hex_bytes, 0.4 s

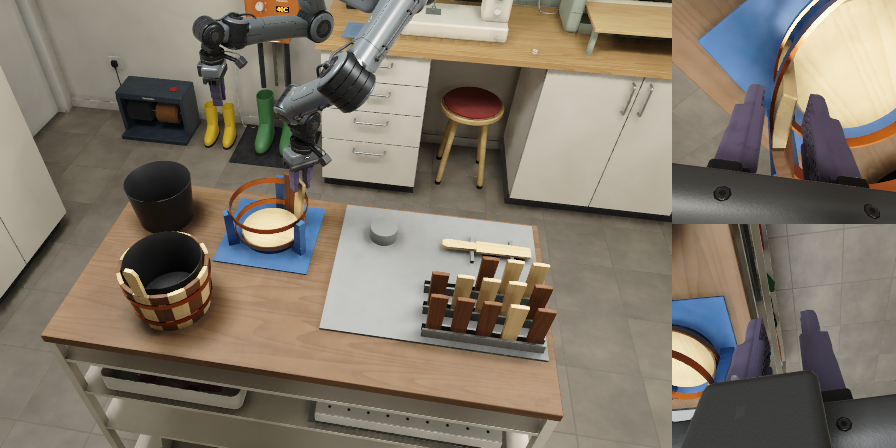R -341 875 1445, 0 100 0, 9 0 100, 25. L -94 1008 1208, -8 99 -5, -82 -10 -56, 30. Base. Camera 1155, 1 69 72, 100 -1 0

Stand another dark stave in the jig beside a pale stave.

800800800800800800BAA8147F7711800800800AE2800800800
